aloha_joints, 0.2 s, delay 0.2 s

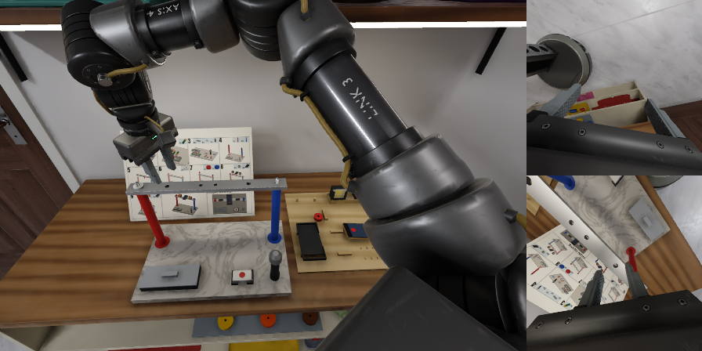R joints 126 7 -124 81 -71 32 135, 598 -144 296, 11 -10 -99, -40 91 -13, 38. L joints 143 64 -131 136 -81 21 93, 354 410 235, 0 0 -100, 89 46 0, 110. Torso joints 677. Base. Head -38 38. Camera 117 -55 625, 62 -49 -62, -62 -78 0
[2.503, 1.123, -2.288, 2.378, -1.416, 0.361, 1.616, 1.00, 2.200, 0.121, -2.160, 1.421, -1.241, 0.555, 2.361, 0.34, 0.677, 0.000, 0.000, 0.000, -0.670, 0.669]

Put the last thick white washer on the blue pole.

[2.502, 1.123, -2.288, 2.375, -1.417, 0.361, 1.613, 1.00, 2.291, 0.206, -2.150, 1.662, -1.261, 0.472, 2.467, 0.34, 0.676, 0.000, 0.000, 0.000, -0.670, 0.669]
